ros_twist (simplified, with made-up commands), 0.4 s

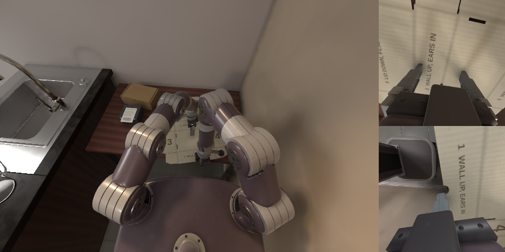R 306 -56 786, -3 -1 -100, 98 21 -3, 0. L 535 21 795, 0 0 -100, -98 -18 0, 94. Base. Head 3 57. Camera 8 4 1623, 54 3 -84, 5 -100 0

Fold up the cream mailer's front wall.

right_twist: {linear: {x: 0.012, y: 0.003, z: 0.063}, angular: {x: 0.00, y: 0.00, z: 0.00}}
right_gripper: {position: 0.000}
left_twist: {linear: {x: -0.001, y: -0.001, z: 0.000}, angular: {x: 0.00, y: 0.00, z: 0.00}}
left_gripper: {position: 0.094}
cmd_vel: {linear: {x: 0.000, y: 0.000}, angular: {z: 0.000}}
head: {pan: 0.00, tilt: 0.00}
